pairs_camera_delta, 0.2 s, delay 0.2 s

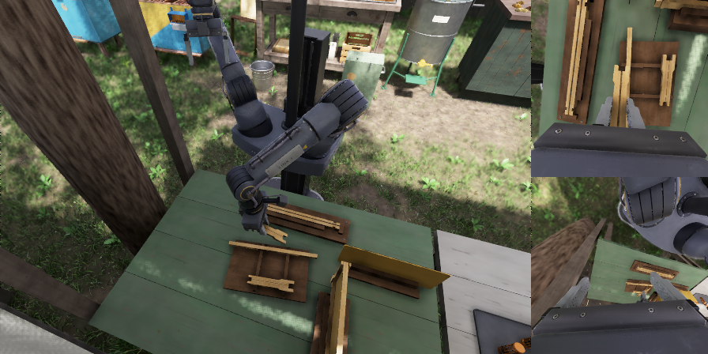R -193 -400 885, 4 85 52, 100 -7 3, 110. L -5 156 805, 23 63 74, -22 78 -59, 24. Base. Camera 845, -2 -66 -75

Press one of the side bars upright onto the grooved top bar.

R: position x=+0 y=+0 z=+0 | L: position x=-5 y=-64 z=+30 rotation rx=+5.1 ry=-12.7 rz=+12.4 grip=-24 | base forward=+0 left=+0 turn_left=+0.0
